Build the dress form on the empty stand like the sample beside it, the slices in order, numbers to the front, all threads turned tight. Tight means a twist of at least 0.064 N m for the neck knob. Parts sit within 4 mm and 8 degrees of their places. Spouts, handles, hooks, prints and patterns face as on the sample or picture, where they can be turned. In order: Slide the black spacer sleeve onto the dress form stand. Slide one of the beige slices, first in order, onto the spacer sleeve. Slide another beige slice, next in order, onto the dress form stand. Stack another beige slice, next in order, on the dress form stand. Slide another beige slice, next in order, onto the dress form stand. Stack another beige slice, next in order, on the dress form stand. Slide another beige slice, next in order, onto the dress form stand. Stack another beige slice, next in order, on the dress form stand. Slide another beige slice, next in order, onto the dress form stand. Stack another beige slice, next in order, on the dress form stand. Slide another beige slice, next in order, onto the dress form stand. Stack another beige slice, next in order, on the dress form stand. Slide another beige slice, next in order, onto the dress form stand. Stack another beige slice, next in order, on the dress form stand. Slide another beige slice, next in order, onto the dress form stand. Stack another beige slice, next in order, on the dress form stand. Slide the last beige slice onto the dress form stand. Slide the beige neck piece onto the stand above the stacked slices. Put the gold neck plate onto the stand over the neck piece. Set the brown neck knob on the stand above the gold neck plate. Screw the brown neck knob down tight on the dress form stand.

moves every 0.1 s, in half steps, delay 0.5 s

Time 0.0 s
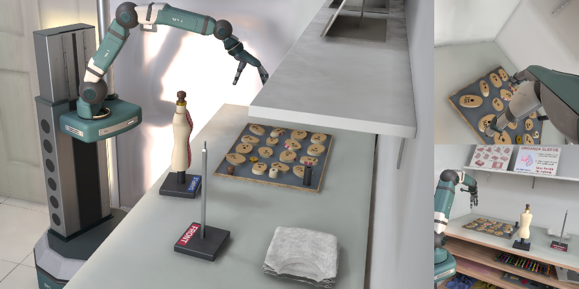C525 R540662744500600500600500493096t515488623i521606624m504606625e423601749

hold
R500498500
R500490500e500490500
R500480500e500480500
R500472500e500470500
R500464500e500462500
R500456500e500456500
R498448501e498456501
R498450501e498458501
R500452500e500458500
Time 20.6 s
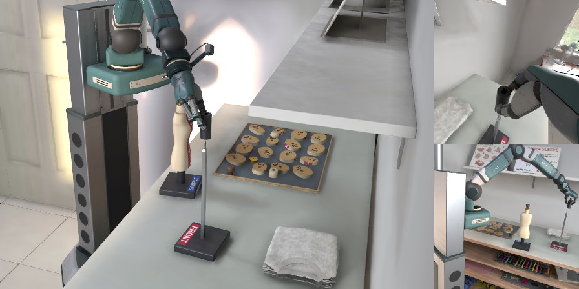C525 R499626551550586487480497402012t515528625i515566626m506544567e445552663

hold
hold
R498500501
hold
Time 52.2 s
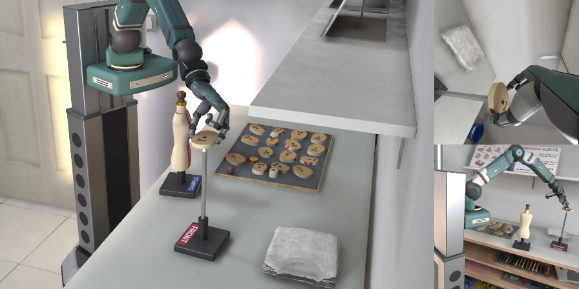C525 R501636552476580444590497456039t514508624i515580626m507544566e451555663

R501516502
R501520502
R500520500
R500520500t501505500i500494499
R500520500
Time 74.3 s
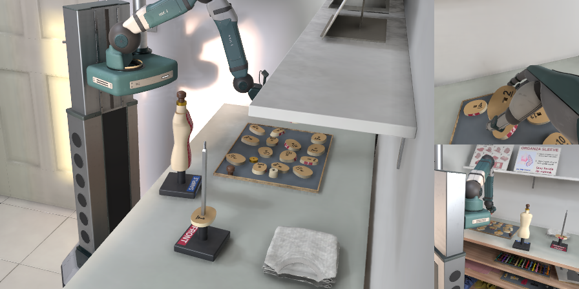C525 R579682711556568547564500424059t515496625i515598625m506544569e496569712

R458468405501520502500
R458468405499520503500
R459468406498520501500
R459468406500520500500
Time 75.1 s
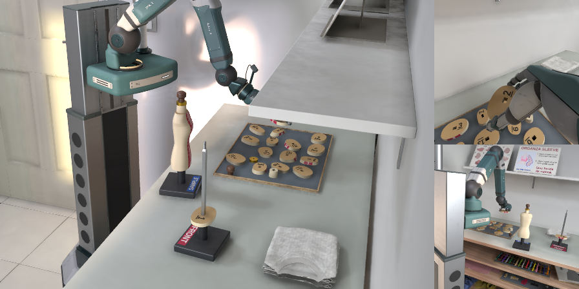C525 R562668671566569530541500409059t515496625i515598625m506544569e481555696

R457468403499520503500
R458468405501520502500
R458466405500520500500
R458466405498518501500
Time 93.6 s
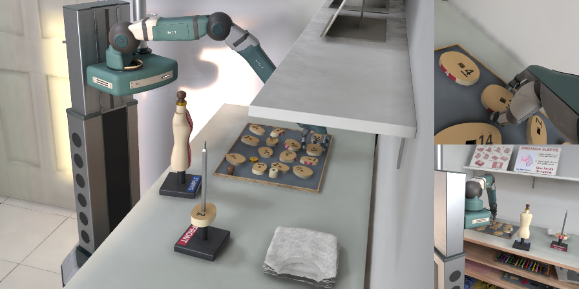C525 R602712706503600508598498481038t516510624i515582625m506544569e508600710

R494504507458452486500
R493506505458456479500
R493506505459458475500
R493506505461464474500
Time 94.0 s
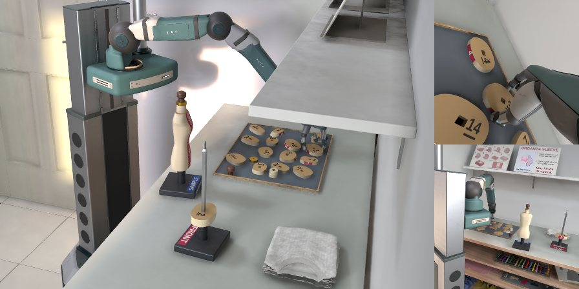C525 R602712707507597477597498524038t516510624i515582625m506544569e508600712

R493506503464470473500
R493506503472480476500
R496504501481488484500
R500500500494496496500
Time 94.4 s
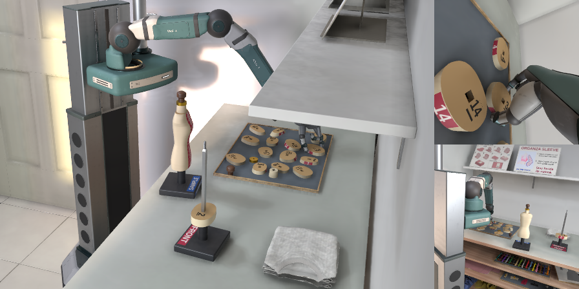C525 R602712707531583455584498555037t516510624i515582625m506544569e507599714

R501496497506504504500
R501492497512508510500
R502492499516510513500
R504492499513510512500
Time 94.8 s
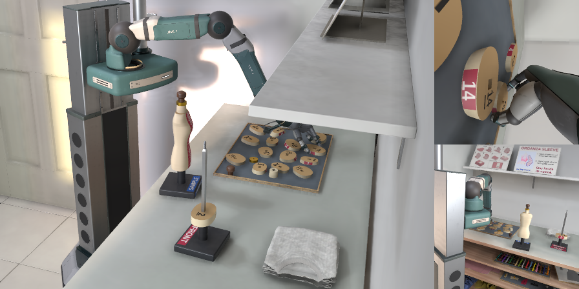C525 R602713707551567446574499568037t515510624i515582625m506544569e508600715

R502494499509508507500
R500486500506504504500
R500478500
R500476500
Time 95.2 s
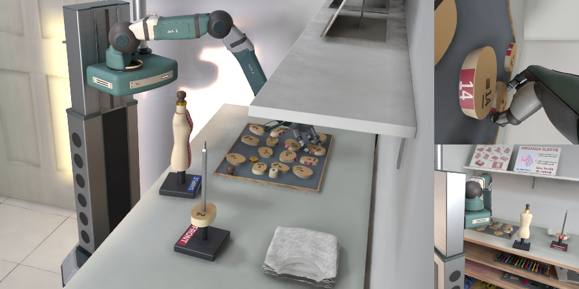C525 R602712707545573448576499565037t515510624i515582625m506544569e508599715

R500482500
R500490500
hold
hold
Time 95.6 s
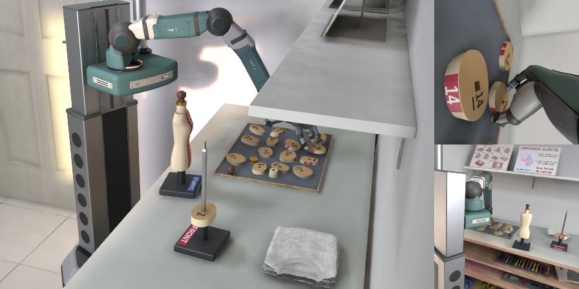C525 R602710707541577450579499562037t515510624i515582625m506544569e507597715

R499484498
R496466495
R487446483500502500500
R480434469500506500500
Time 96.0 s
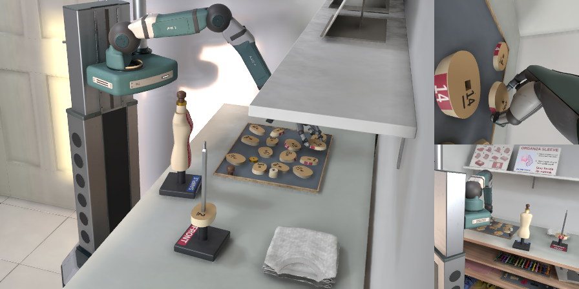C525 R602707707540577450579499562037t515510624i515582625m506544569e507594715

R470430449500508500500
R460432434500512500500
R452438422500514500500
R447446415500516500500
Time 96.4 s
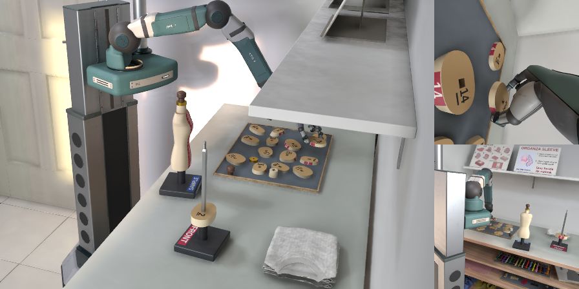C525 R601700706540576450579499561037t515510624i515582625m506544569e505588714

R446454413501516502500
R448458411501518502500
R447460409500518500500
R444460408500518500500
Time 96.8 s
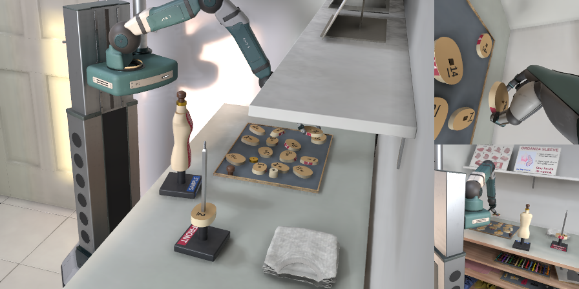C525 R594687695537576447583498556037t515510624i515582625m506544569e500577711

R444460408500518500500
R444460408500518500500
R444460408500520500500
R444458408501520502500
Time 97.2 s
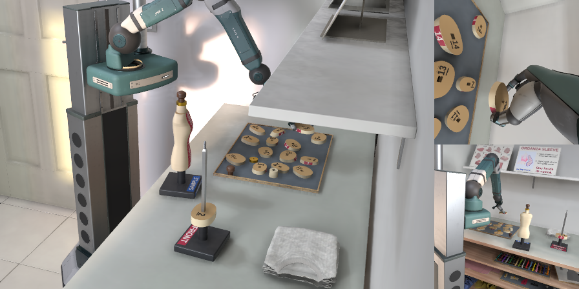C525 R581676675530577443590498544037t515510624i515582625m506544569e490563702

R443460410501520502500
R445460409500520500500
R444460408500520500500
R444458408500520500500
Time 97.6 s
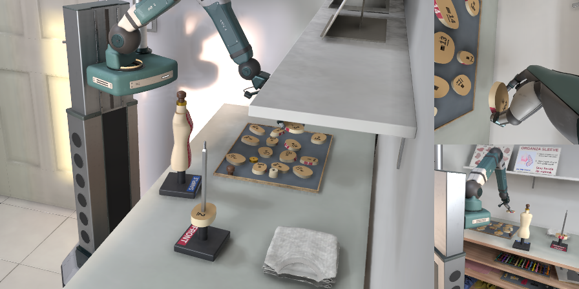C525 R570669658523577440594498533037t515510624i515582625m506544569e483557697

R442460408500520500500
R442460408500520500500
R442460408500520500500
R443460410500520500500
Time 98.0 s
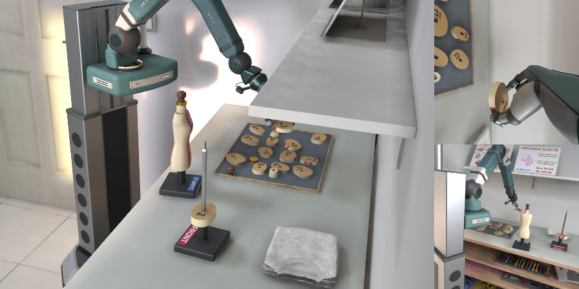C525 R557659637513577438598498517037t515510624i515582625m506544569e472550690

R442458408500518500500
R444458408498518501500
R443460410500518500500
R443460410500520500500
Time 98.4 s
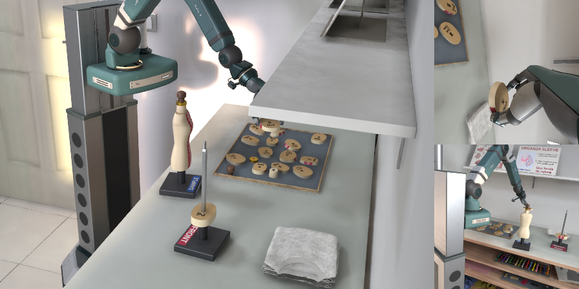C525 R546652621505578437600497504037t515510624i515582625m506544569e466547687

R442460408500518500500
R442462408500518500500t501504500m500500499
R442464408500518500500
R441466409500518500500
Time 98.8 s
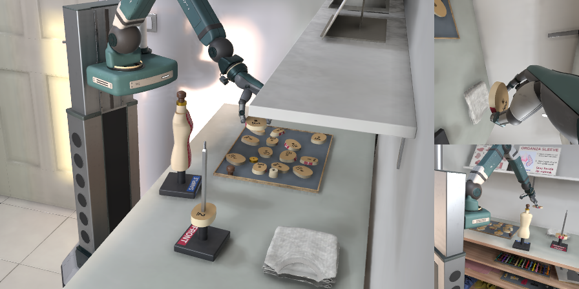C525 R533642600495578437599497489037t515510624i515582625m506544569e458545682

R441472409498516501500
R443478410498516501500
R448486419500514500500
R456492433500512500500
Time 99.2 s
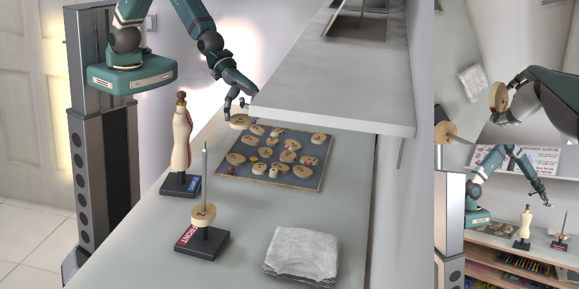C525 R522635583488578439597497477037t516510624i515582625m506544569e455545679

R467498452498508501500
R477500468497506499500
R487500483
hold
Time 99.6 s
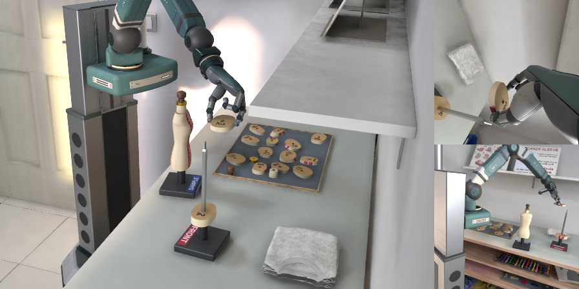C525 R510629564480578441594497465037t516510624i515582625m506544568e452548672

hold
hold
R492500496
R485500493501502502500
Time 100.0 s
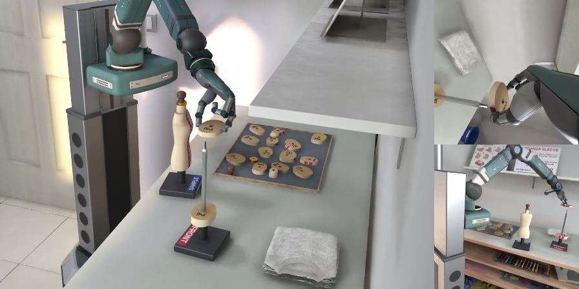C525 R504629555477578442592497460037t516510624i515582625m506544568e451552666

R483504494
R488512496500502500500
R495520498
R499526498
R500526500
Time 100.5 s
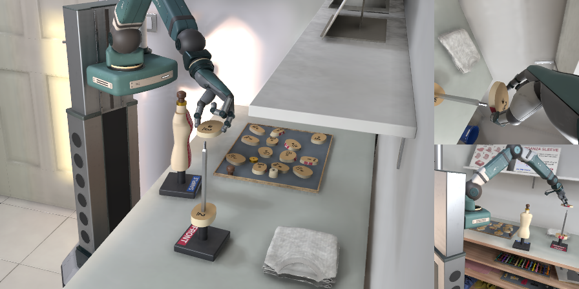C525 R503629554477578441592497460037t516510624i515582625m506544568e450552666

R500520500
R500514500
R501510502
R501506502
